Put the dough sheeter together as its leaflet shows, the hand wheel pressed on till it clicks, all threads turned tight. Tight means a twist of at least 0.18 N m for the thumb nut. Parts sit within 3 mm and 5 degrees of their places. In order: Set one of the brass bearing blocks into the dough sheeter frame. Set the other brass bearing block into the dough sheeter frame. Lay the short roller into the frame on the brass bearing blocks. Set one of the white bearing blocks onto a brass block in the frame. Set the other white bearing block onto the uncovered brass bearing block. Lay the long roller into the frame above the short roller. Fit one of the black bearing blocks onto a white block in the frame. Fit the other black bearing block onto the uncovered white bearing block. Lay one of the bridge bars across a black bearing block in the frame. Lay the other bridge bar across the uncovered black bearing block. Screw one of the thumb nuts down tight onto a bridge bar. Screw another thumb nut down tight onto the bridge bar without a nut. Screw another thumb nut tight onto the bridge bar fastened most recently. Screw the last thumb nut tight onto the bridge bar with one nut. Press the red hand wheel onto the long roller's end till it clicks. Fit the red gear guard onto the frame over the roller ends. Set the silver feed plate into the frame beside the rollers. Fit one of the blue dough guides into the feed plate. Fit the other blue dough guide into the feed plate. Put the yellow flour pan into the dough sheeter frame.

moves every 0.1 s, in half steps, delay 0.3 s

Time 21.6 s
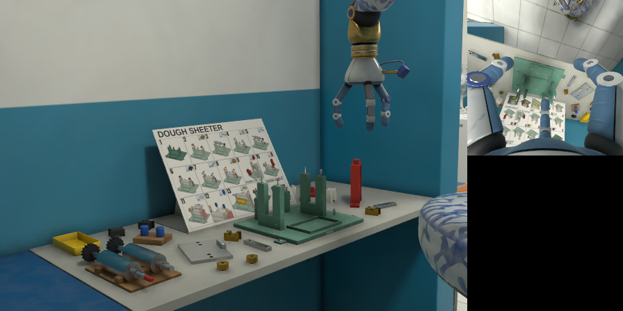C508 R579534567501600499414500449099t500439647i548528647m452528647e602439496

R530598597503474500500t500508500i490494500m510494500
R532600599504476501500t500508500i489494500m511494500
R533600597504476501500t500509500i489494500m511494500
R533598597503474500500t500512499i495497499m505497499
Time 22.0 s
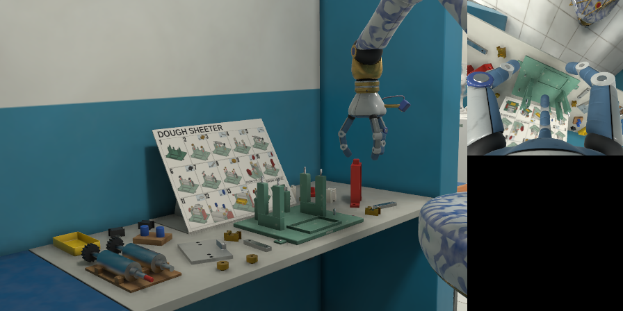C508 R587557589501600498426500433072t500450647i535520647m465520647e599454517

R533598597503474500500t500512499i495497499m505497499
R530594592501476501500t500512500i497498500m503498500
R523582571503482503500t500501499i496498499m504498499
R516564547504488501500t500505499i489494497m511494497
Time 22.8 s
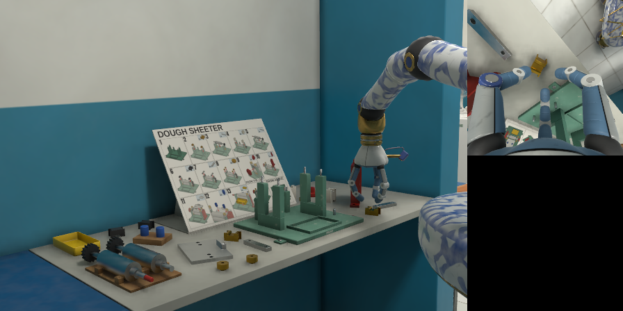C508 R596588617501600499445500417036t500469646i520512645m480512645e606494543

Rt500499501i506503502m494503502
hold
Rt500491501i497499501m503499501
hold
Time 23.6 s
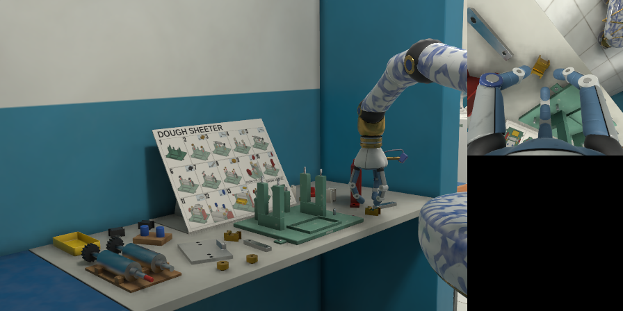C508 R596588617501600500445501417038t500463647i519511646m481511646e606494543

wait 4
R501518499
R501534499e493524504
R501538499
R500530500500500500500
R500518500
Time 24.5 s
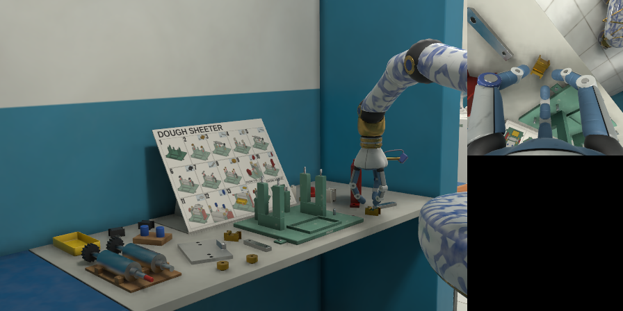C508 R596591617501600500445500417037t500463647i518511646m482511646e606496543

hold
hold
hold
Rt500505503i496497501m504497501
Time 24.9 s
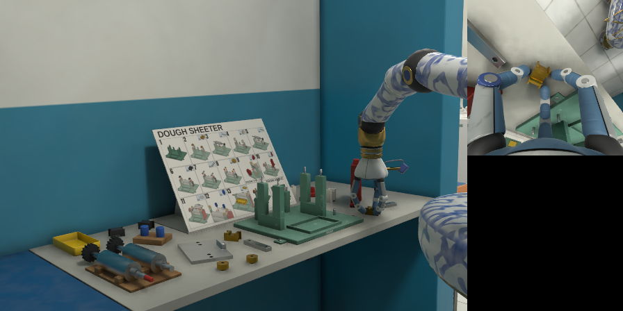C508 R596596617501600500445500417037t500463647i518511646m482511646e606500543

hold
Rt500506502i496497501m504498501
Rt500510499i495498500m505498500
Rt500512498i495498500m505498500
Rt500512498i495497499m505497499
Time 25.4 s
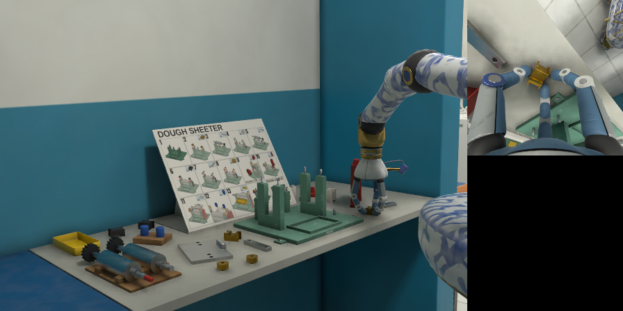C508 R596596617501600500445500417029t500467649i515508647m485508647e605499543

Rt500512498i496496500m504496500
Rt500513497i496494500m503494500
Ri497493499m503492499
Rt500512496i496491497m504490497
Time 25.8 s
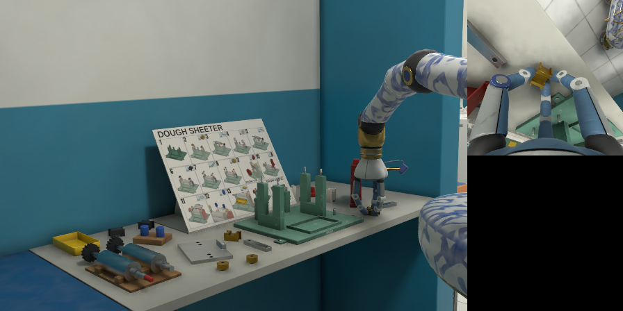C508 R596596617501600500445500417021t500474649i512509648m488509648e605499543

hold
Ri497491497
R500496497
R501472482
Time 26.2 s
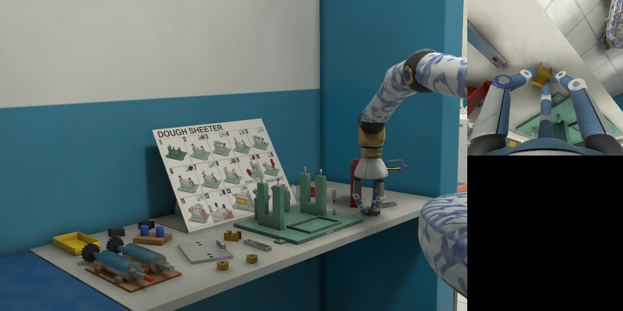C508 R596596617501600500445500417020t500474650i511509650m489509650e605499543

R504446456500502500500
R507434417500504500500
R509440383500506500500
R509442366500506500500
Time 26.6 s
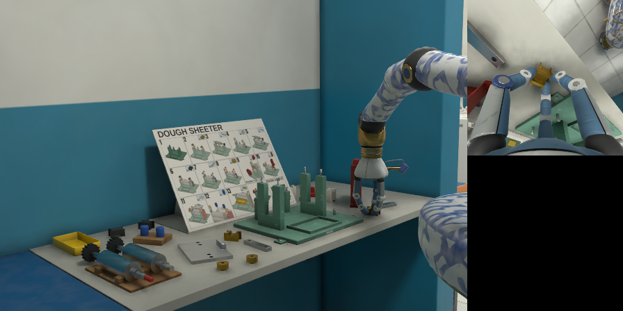C508 R597591613501600500444500417020t500474650i511508649m489508650e605490541

R511446367499506499500e493386422
R509458391
R508474421497504500500
R504488459
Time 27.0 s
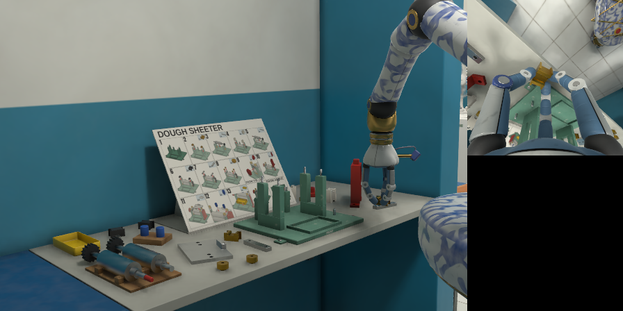C508 R598580591500600501441501419020t500474650i511508649m489508650e604462526

hold
R499498499
hold
R500498500499500499500
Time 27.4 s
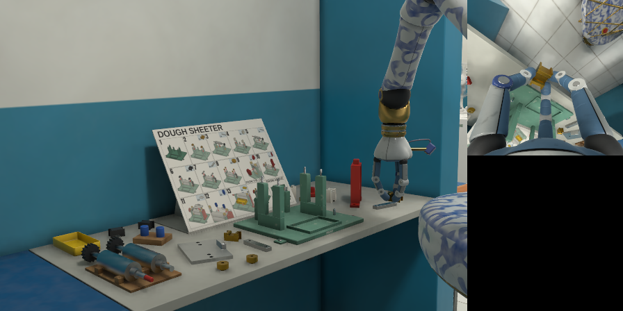C508 R600576577500600501439501420020t500474650i511508649m489508650e604455520

R500500500 B503501500
B508502500
B514504500
B520506500
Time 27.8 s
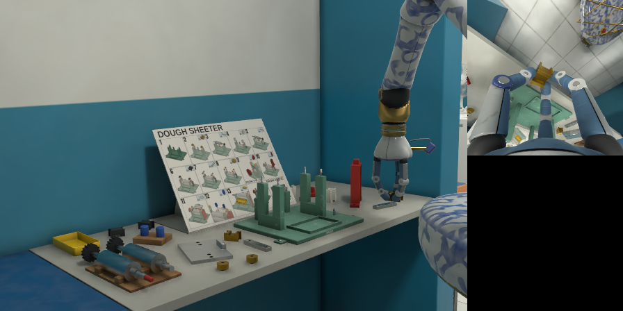C508 R599575577501600500440500420020t500474650i511508649m489508650e604455520

B525508500
B530509500
B534511500
B538512500
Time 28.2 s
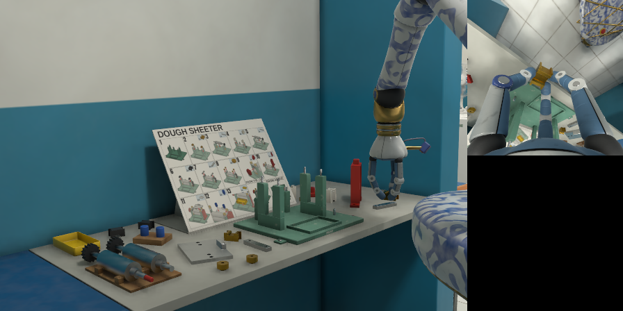C508 R596576583501600500439500420020t500474650i511508649m489508650e600455528

B541513500
B544513500
B545513500
B546514500
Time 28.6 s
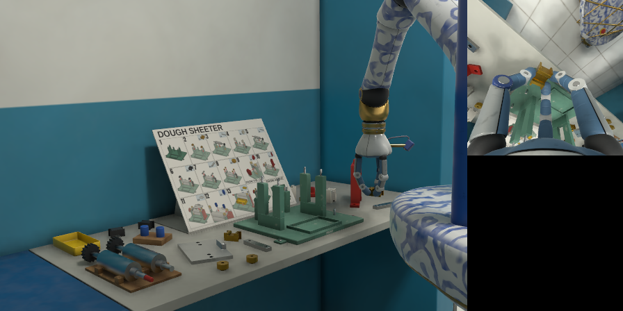C508 R589576597501600500440500420020t500474650i511508649m489508650e593455542

B546514500
B546514499
B544513499
B542513500
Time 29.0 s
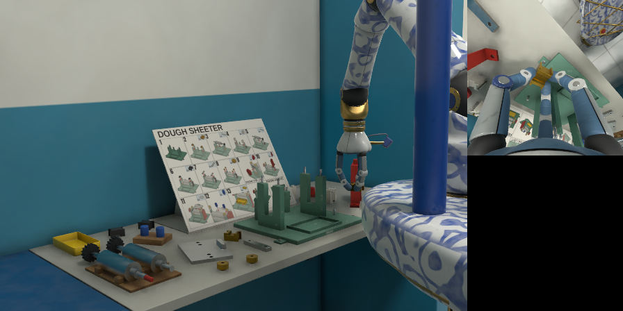C508 R580576614501600500440500420020t500474650i511508649m489508650e584455559

B539512500
B535511500
B531509500
B526508500
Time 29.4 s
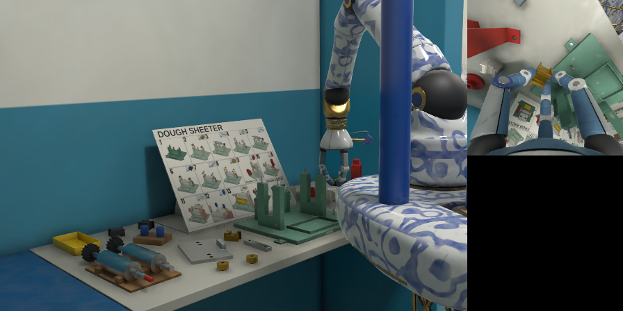C508 R571576633501600500439500420020t500474650i511508649m489508650e575455576

B521506500
B515505500
B509503500
hold
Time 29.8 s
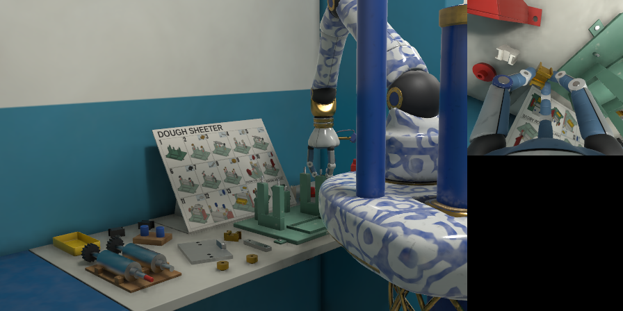C508 R565576643501600500439500420020t500474650i511508649m489508650e570455586

hold
R500494494
R493476479500504500500
R483454458500508500500
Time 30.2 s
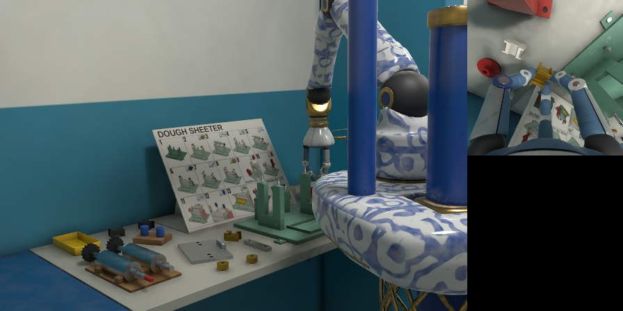C508 R564576645501600500439500420020t500474650i511508649m489508650e569455588

R476432434500510500500
R470420417500512500500
R467414408500516500500
R467422405499516501500
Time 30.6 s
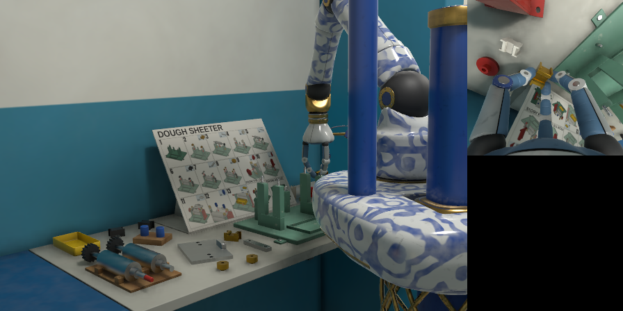C508 R562569639501600500437500423020t500474650i511508649m489508650e569448580

R470464411497514500500
R473510422497512500500
R481540453499508499500
R491548480
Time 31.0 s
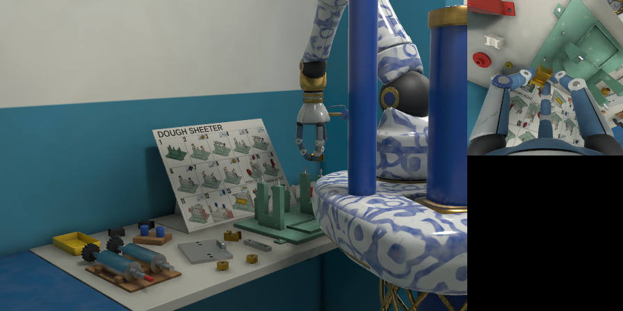C508 R555553621500600501429501430020t500474650i511508649m489508650e572436561

R500536497
hold
hold
hold
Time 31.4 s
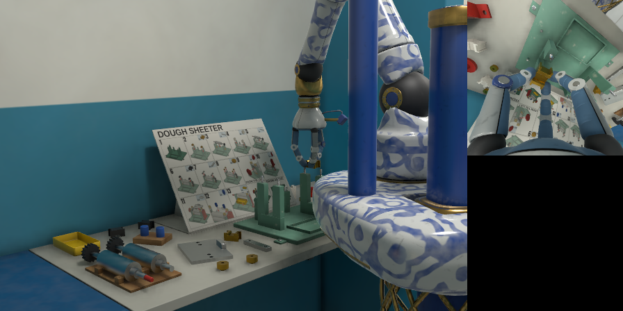C508 R552561612501600500426501433020t500474650i511508649m489508650e569437562

hold
hold
hold
hold
hold
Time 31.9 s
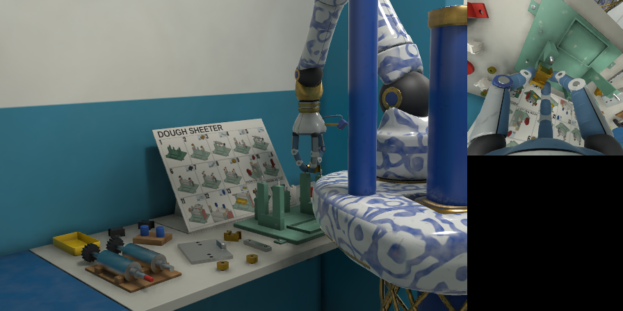C508 R552562613501600500426501433020t500474650i511508649m489508650e569438562

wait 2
R501502496499502501500
R501504493
R501506496
R500506497
R501508499
R500508500
R500510500
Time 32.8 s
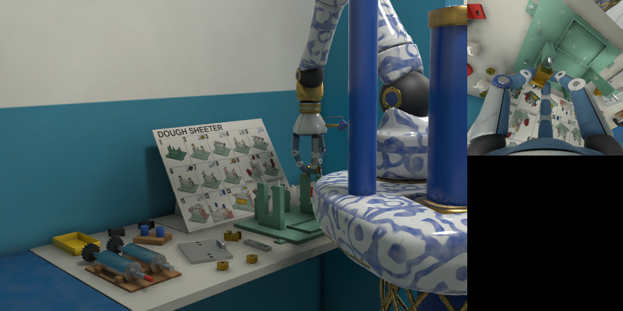C508 R553563612500600500425500434020t500474650i511508649m489508650e569438563

R500508500
hold
hold
R500500500
